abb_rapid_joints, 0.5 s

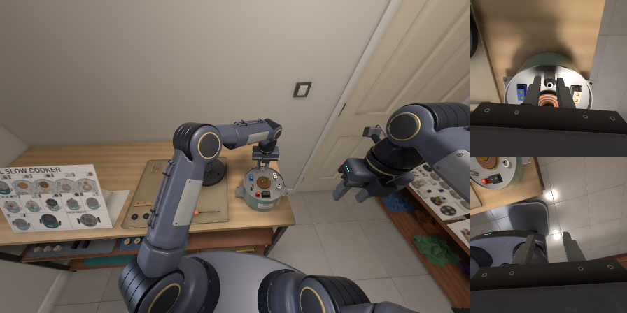R joints -6 -15 5 106 -18 92 11, 282 -264 1222, 0 0 -100, 0 -100 0, 48. L joints -29 60 5 64 -23 69 47, 535 -70 1003, 0 0 -100, 8 -100 0, 26. Torso joints 579. Base. Camera 52 7 1592, 67 8 -74, 11 -99 0
T_ROB_R: MoveAbsJ [-5.9,-14.8,5.3,106.4,-18.3,92.2,10.9], vmax, fine, tool0;
T_ROB_R: g_MoveTo 47.7;
T_ROB_L: MoveAbsJ [-28.6,59.9,5.3,63.6,-23.3,69.1,47.1], vmax, fine, tool0;
T_ROB_L: g_MoveTo 25.5;
Set_torso [579.4];
Set_base [0.0,0.0,0.0];

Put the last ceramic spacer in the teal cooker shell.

T_ROB_L: MoveAbsJ [-23.8,45.6,6.8,77.4,-24.2,69.1,44.4], vmax, fine, tool0;
T_ROB_L: g_MoveTo 33.5;
Set_base [0.0,-0.2,0.0];
